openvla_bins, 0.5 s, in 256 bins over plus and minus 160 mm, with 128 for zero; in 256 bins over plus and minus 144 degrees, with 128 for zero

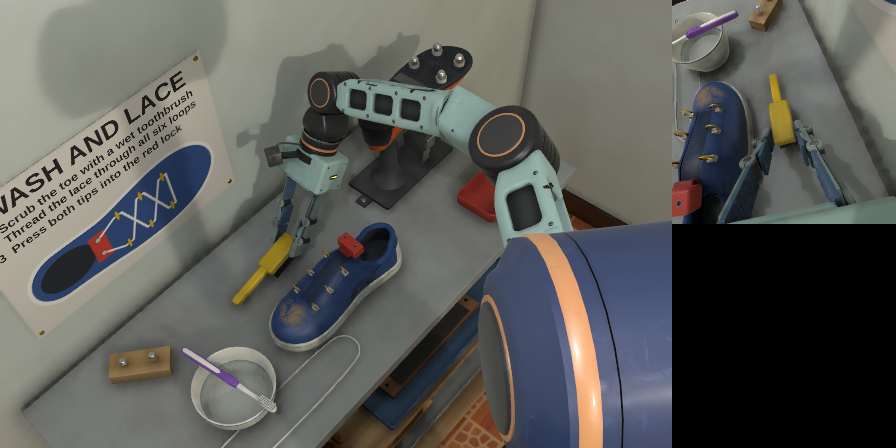R -82 24 1344, -29 82 49, -71 -53 47, 34. Base. Camera 1132, -7 -61 -79

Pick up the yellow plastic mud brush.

137 133 148 129 129 127 56 128 128 128
